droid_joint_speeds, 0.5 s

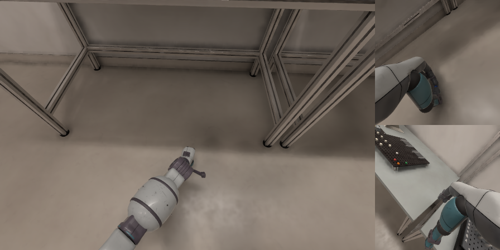R joints 57 81 40 100 84 -104 4, 603 -675 898, 0 0 -100, 100 0 0, 119, tips 21 -14 152, 30 130 154, 6 130 155. L joints 61 8 -57 73 -7 -42 39, 668 -135 -1, 1 -1 -100, -91 42 -2, 0, tips 24 -45 133, 27 -72 135, 9 -54 90. Torso joints 33. Base. Head -17 57. Camera 330 -21 942, 52 -16 -84, -30 -96 0

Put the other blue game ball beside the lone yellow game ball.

[0.00, 0.00, 0.00, 0.00, 0.00, 0.00, 0.00, 0.00, 0.000, 0.000, 0.000, 0.000, 0.000, 0.000, 0.000, 0.000, 0.000, -0.01, 0.04, 0.01, 0.17, 0.05, -0.13, -0.04, 1.00, -0.001, 0.002, 0.002, -0.001, -0.002, 0.002, 0.000, -0.001, -0.007, 0.000, 0.000, 0.000, 0.000, 0.00, 0.00]
